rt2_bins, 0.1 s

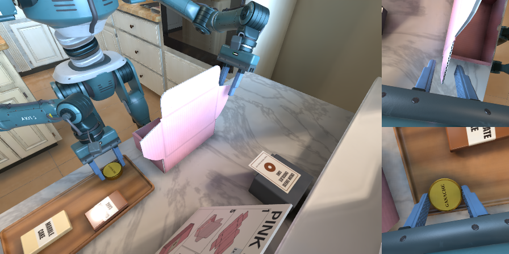R 427 -196 24, 27 1 -96, 1 -100 -1, 57. L 544 186 185, 0 -41 -91, -100 0 1, 35. Base. Camera 822 -264 511, -50 52 -69, 72 70 1

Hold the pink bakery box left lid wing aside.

0 128 128 128 128 128 128 129 128 128 128 128 128 128 180 128 128 128
